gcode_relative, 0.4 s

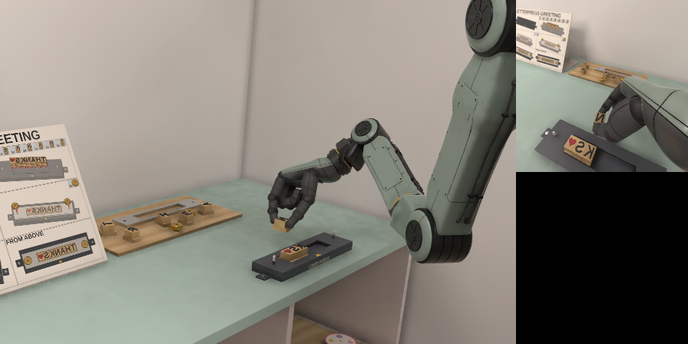R 549 -102 86, -5 50 -87, 99 11 1, 9, tips 20 38 148, 21 78 150, 9 54 75, -13 51 67. Base. Camera -329 1104 585, 60 -76 -26, -76 -64 8

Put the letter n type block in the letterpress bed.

G91 G1 X-41.8 Y-27.2 Z-24.0 A-0.2 B0.1 C-4.2 S0.0
